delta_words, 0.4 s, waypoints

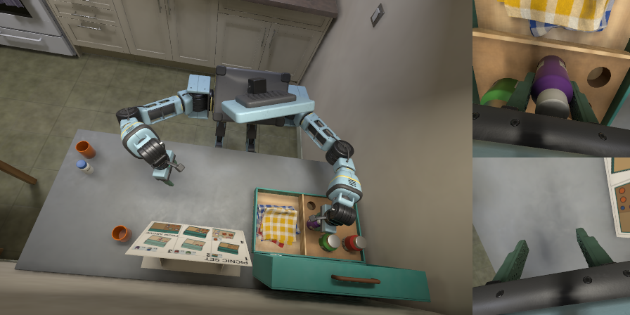R -141 927 347, 24 97 -2, -15 1 -99, 72. L 511 1011 179, 0 100 1, 16 -1 99, 49. Base. Camera 1111, 12 90 43, 99 -13 0

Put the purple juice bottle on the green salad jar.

R right 0 L down 11 close 3 B500500500
